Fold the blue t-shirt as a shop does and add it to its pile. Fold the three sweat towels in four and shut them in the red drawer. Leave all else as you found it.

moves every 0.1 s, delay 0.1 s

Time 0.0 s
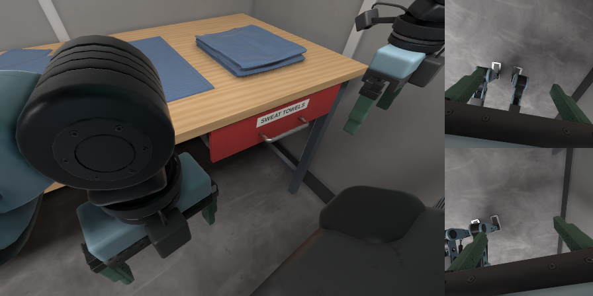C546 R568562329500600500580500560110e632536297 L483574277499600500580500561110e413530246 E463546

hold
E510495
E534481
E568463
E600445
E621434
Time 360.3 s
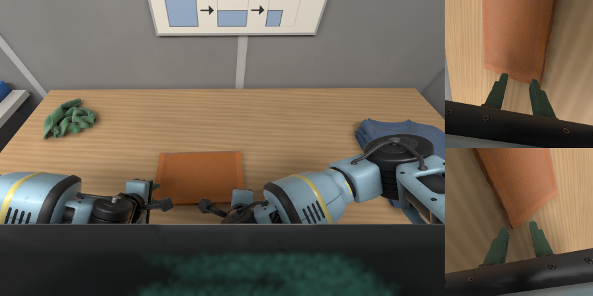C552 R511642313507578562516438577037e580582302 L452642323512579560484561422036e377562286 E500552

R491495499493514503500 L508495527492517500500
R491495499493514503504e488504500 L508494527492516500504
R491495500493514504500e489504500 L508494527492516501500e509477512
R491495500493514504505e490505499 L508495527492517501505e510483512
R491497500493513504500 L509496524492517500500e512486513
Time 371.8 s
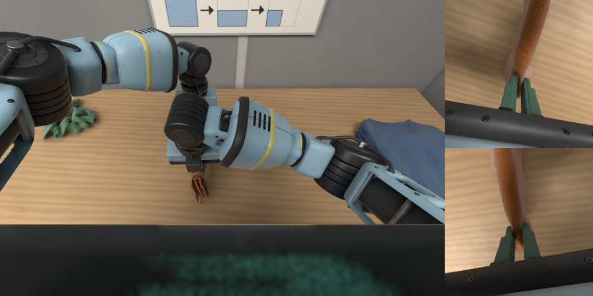C552 R485621326499599516600500505014e559584303 L483620360501599485400500495009e432544314 E500552

R513497504501488498500e517483508 L500497499501488498500
R517497506501486497500e519485507 L500496499501485497500
R518497507501484497500e519490504 L500497498501484497500
R517497507501483497500e518492503 L501497498501483497500
R517495507502484497500 L501495498501483497500
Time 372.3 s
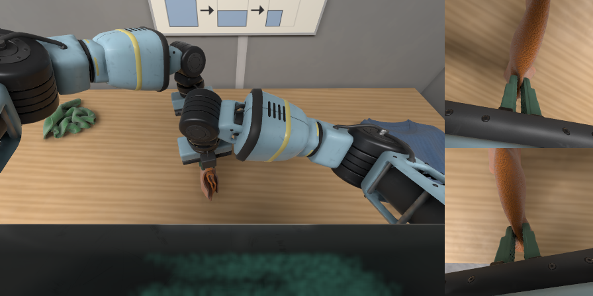C552 R493619329499598517595495530014e569577306 L483619359509599487404505471008e426541313 E500552

R518496506502484497500 L500496498501483497500
R518496506501484497500 L500496499501483497500
R518496507501484497500 L500496499501483497500
R518496507501484497500 L500496499501484497500e489492497
R518497506502484497500 L500496499502484497500e489490497
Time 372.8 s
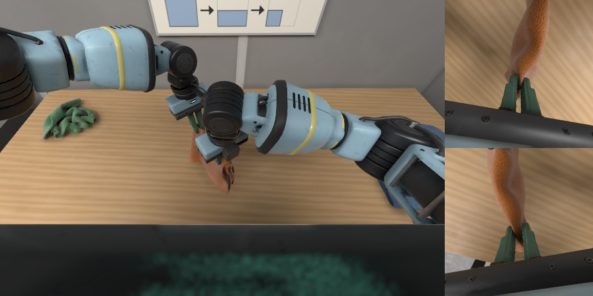C552 R502617332499598519581489557013e579573306 L483616358517598494419510443008e420538312 E500552

R518497508503484497494 L503497499503483497500e491491497
R519498510503484497495 L506498498503483497500
R520498513504484497500 L510498498504484497500
R521499514505484497500 L512500498505484497500
R521499515506484497500 L513500499505484497500
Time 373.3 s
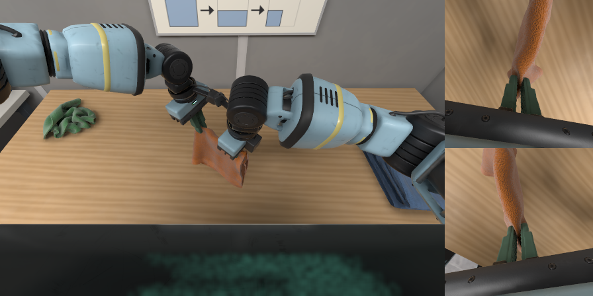C552 R513616338498597525560482578009e590569305 L486615357523597506440519422008e417534311 E500552

R521499515506484497500 L513499498505484497500e507487500
R521500515506484497500e521499492 L513500498505484497500
R520499515506484497500e521499491 L513498498506484497500
R520499514506484498500e521496491 L512499498505484497500
R521498515506485498500e521493490 L513499498505484497500e511493500
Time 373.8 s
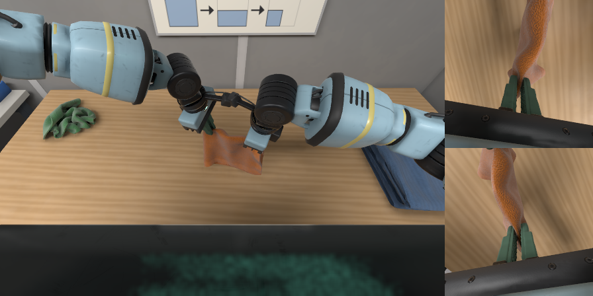C552 R524615345494594534534470589009e601567300 L493615356524594523466530411008e422526310 E500552

R522500515506485497500 L513500498505484498500e510500502
R523500515507485497500 L516500499506485498500
R528503514509488498500 L523503502508488498500
R534504514511491499500 L532504505511491499500
R537506514512492499500 L537506506512492499500
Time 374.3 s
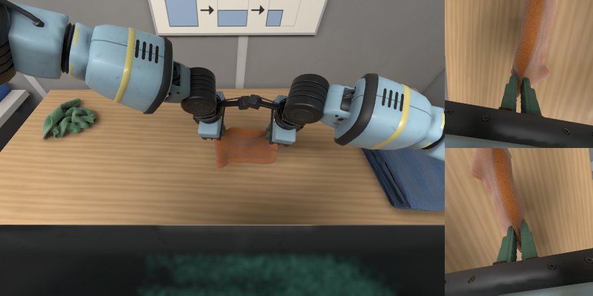C552 R538615353488589544510457590009e615565291 L504615356520589540490542410008e433527312 E500552

R536506514511493499500 L536506505512493499500
R529504511509495499500 L528503505510494499500
R520502508507496500500 L520503503507495499500e525506498
R510501504505498500500 L510501502
hold
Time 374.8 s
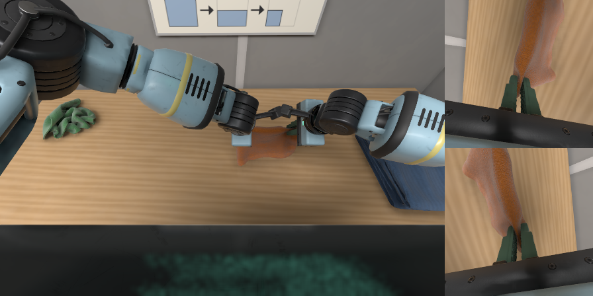C552 R553618359484581556500443582009e624565282 L519618359516581556500557418008e448531312 E500552

hold
R499499501
L500500500
hold
hold
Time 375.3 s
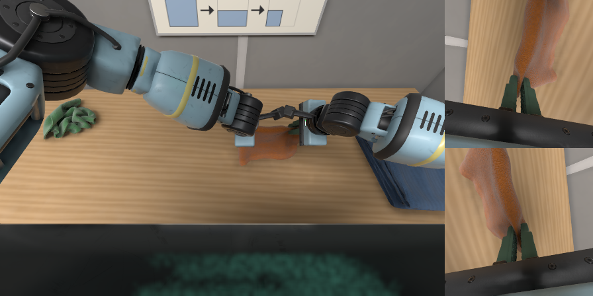C552 R553618359484581557500443582009e624566282 L519618359516581556500557418008e448531312 E500552

hold
hold
hold
hold
hold
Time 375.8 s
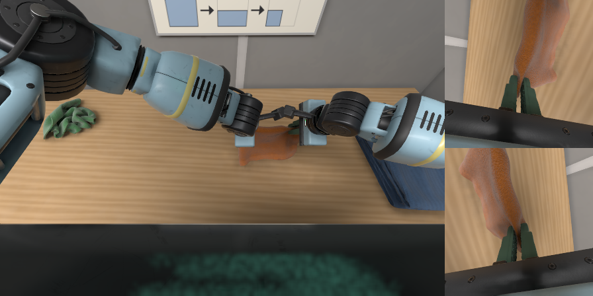C552 R553618359484581557500443582009e624566282 L519618359516581556500557418008e448531312 E500552

hold
hold
hold
hold
hold
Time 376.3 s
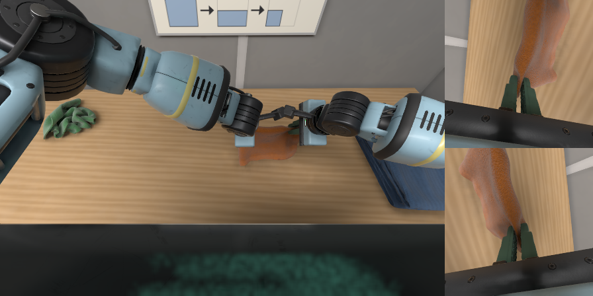C552 R553618359484581557500443582009e624566282 L519618359516581556500557418008e448531312 E500552

hold
hold
hold
hold
hold
hold
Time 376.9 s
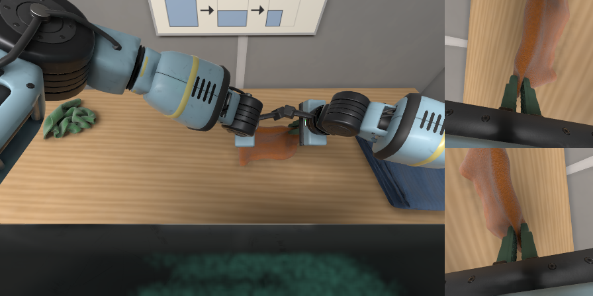C552 R553618359484581557500443582009e624566282 L519618359516581556500557418008e448531312 E500552

hold
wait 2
B497499500
B489497500
B479494500
B469491501
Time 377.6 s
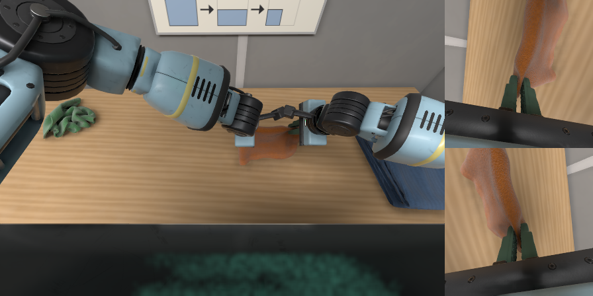C552 R554619359485581556500443582009e624566280 L519618359516581556500557418008e448531309 E500552

B460488501
B452486501
B446485500
B441483501
B437482501
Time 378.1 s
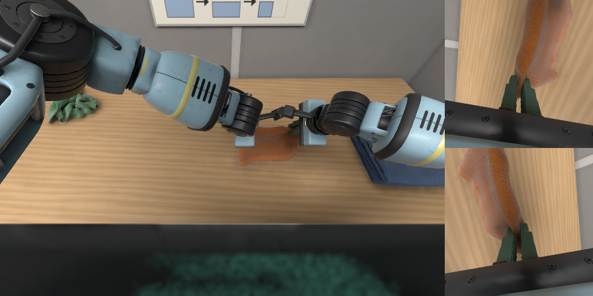C552 R554618359484581557500443582009e624566282 L519618359516581556500557418008e448531312 E500552

B435481501
B435481501
B436482501
B439483501
B444484501
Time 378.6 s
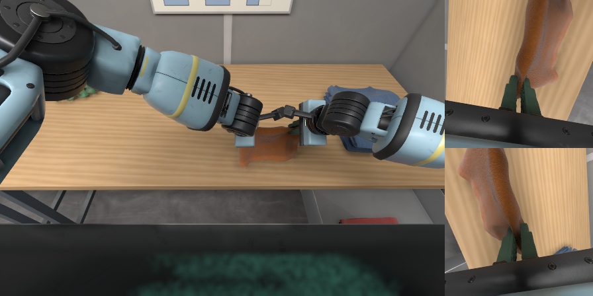C552 R553618359484581557500442582009e624566279 L519618359516581556500557418008e448531309 E500552

B449485500
B456487500
B464489501
B473492501
B483495500
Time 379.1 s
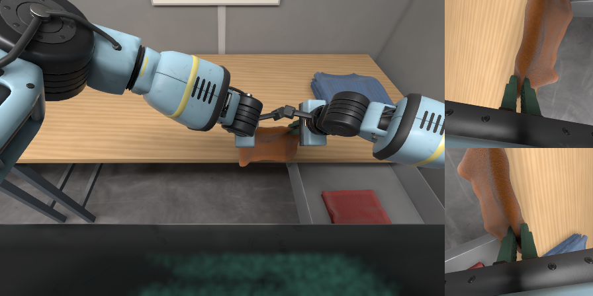C552 R553618360484581557500442582009e624566282 L519618359516581557500557418008e448532312 E500552

B493498500
B499498500
B501495500
B500491500
B499486500
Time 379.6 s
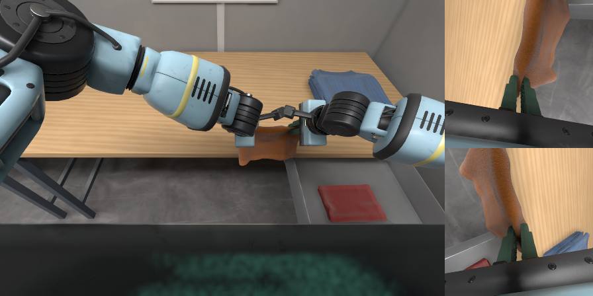C552 R554618359485581557500443582009e625566282 L519618359516581556500557418008e449531312 E500552

B499482500
B499478500
B499475500
B499472500
B499469500
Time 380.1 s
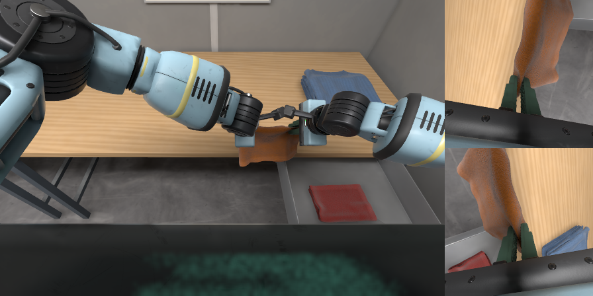C552 R554618359485581557500443582009e626566282 L519618359516581556500557418008e449531312 E500552

B498466500
B498465500
B499464501
B499463501
B499462500
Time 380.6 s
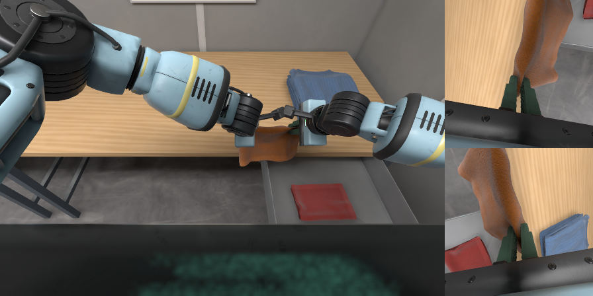C552 R553618359484581557500443582009e626566282 L519618359516581556500557418008e450531312 E500552

B499462500
B499462500
B499463500
B499465500
B499467500
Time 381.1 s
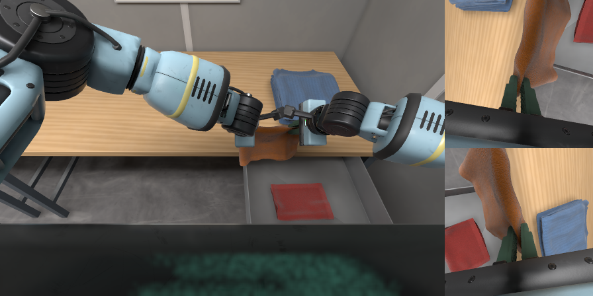C552 R553618359484581557500443582009e625566282 L519618359516581556500557418008e449531312 E500552

B499469500
B499471500
B499474501
B499478501
B499482500
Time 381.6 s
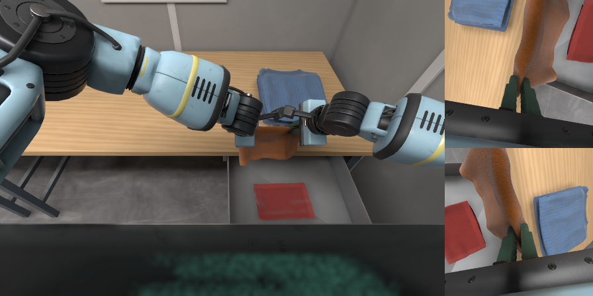C552 R553618359484581557500443582009e624566282 L519618359516581556500557418008e448531312 E500552

B499486500
B500490500
B500493500
hold
hold
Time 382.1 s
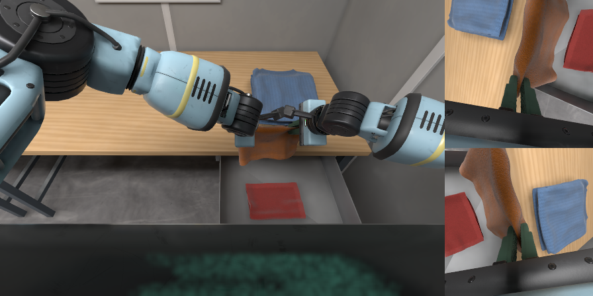C552 R553618359484581557500443582009e624566282 L519618359516581556500557418008e447531312 E500552

hold
hold
hold
hold
hold
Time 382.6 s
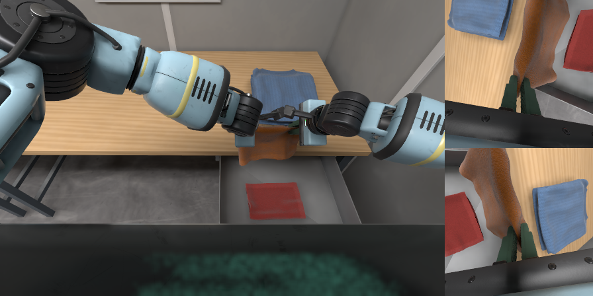C552 R553618359484581557500443582009e624566282 L519618359516581556500557418008e448531312 E500552

hold
hold
hold
hold
hold
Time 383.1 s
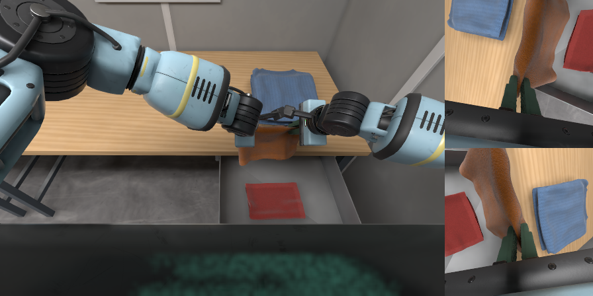C552 R553618359484581557500443582009e624566282 L519618359516581556500557418008e448531312 E500552

R502504498501500500500 L502504498501500500500
R505510496502500500500 L505509496502500500500
R508516493503499500500 L508516493503500500500
R510519491504499500500 L510519492504500500500e509520501
R511521491504500500500 L511521491504500500500e507527501
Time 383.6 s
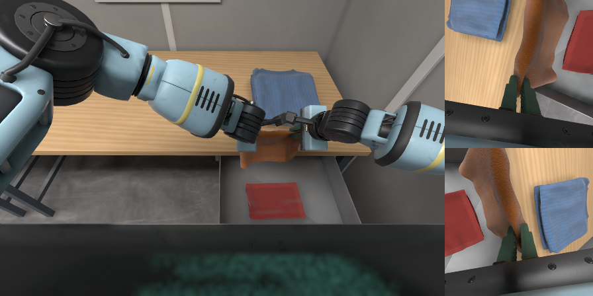C552 R556623357484579559500440580009e626568278 L521623357516579559500559420008e451537312 E500552

R511521491504500500500 L511520492504499500500e508527500
R511521493504500500500 L511521493505499500500e508528499
R510522495505500500500 L511522495505500500500e506531498
R509522501506500500500 L509522499505500500500e505534497
R508522506506499500500 L508522504506499500500e505534495
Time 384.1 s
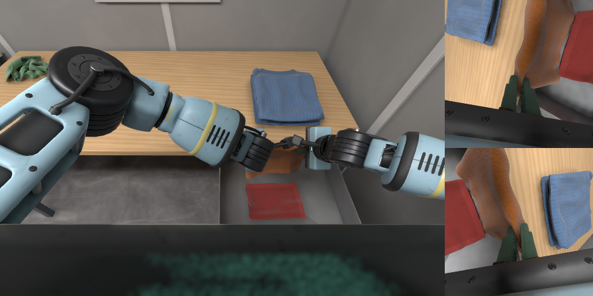C552 R562635353484575565500435576009e629573272 L527634353515575565500565424008e454553311 E500552

R507524507506499500500 L508524506506499499500e506536493
R507523507507500500500 L507524506506500500500e506535491
R508522507507500500500 L507523506507500500500e507534489
R507523507506499500500 L508523506507499500500e508534487
R506523509506499500500 L506522508506499500500e508533486
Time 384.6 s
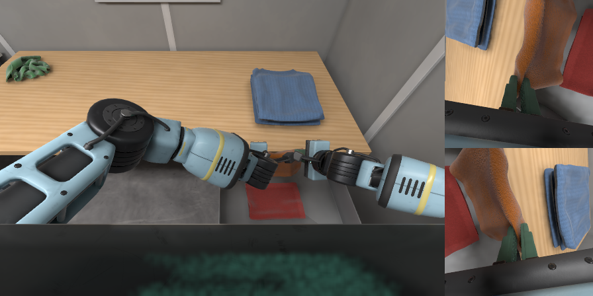C552 R566648357483567572499427568009e627581269 L531647356515567573501573432008e459572306 E500552

R505522512507500500500 L504522511507500500500e508530484
R503521513508501500500 L503522512507500500500e511526483
R503522511507501500500 L503522511507500500500e513524482
R503518509505500500500 L503517509506500499500e512520484
R503512507504500500500 L502512507504500499500e509515487
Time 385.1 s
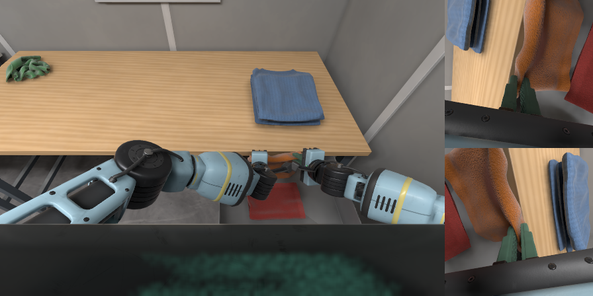C552 R568660363483559579499420559009e621591268 L533659362514558580501581441008e465586297 E500552

R501506503 L501506503502500500500e505508492
R500502501
R500499501501500500500
R500500500
hold
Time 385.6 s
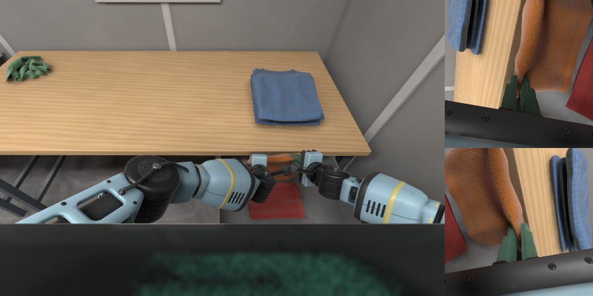C552 R568662364483557581499418557009e620593267 L534662364514557581501582443008e466588295 E500552

hold
L500500501
hold
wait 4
R500500500 L500500499
R500499495500500500500 L500500495
